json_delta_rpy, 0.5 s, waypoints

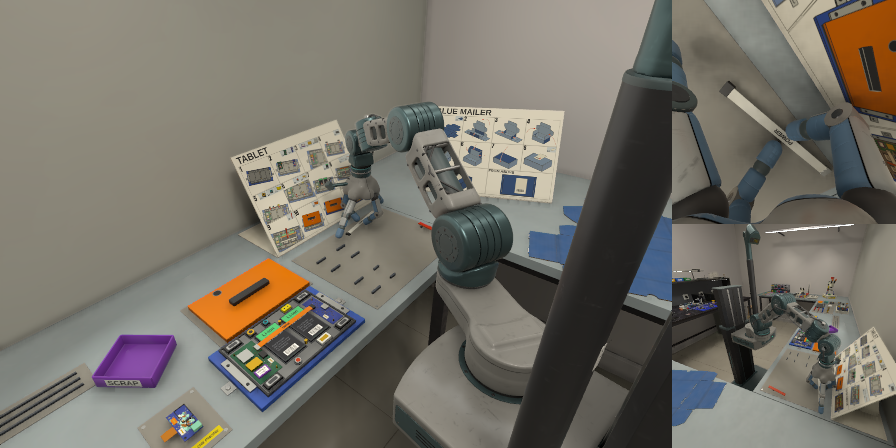R 668 -210 830, 0 0 -100, 29 -96 0, 160, tips 0 -127 135, 16 0 147, 0 123 138, -16 0 147. Base. Camera -138 514 1473, 68 -52 -52, -63 -78 -4

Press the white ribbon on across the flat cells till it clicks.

{"arm": {"position": {"x": -0.3, "y": 0.4, "z": -2.0}, "rotation": {"roll": 0.0, "pitch": -0.1, "yaw": 0.0}, "thumb": {"thumb_x": 0.0, "thumb_y": 0.7, "thumb_z": -0.3}, "index": {"index_x": -7.9, "index_y": 0.0, "index_z": -4.8}, "middle": {"middle_x": 0.0, "middle_y": 4.5, "middle_z": -3.9}, "ring": {"ring_x": 7.9, "ring_y": 0.0, "ring_z": -4.9}}}
